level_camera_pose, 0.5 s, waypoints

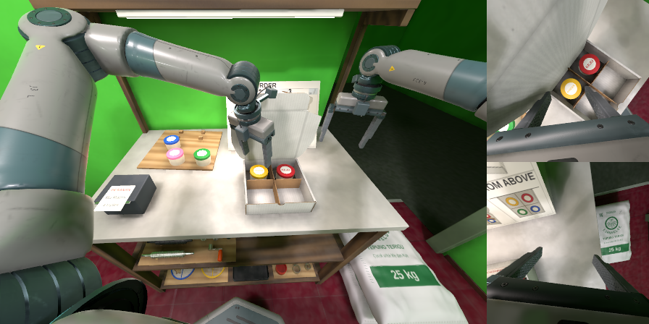R 369 348 511, 0 100 0, 95 0 -31, 128. L 44 357 428, 18 96 19, 73 0 -68, 86. Base. Camera 1295, 0 66 75, 100 0 0
R592587378500600500595500469128 L511589357518596519573500432086 B500500500

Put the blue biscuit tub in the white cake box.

L478589356518597519573500432086
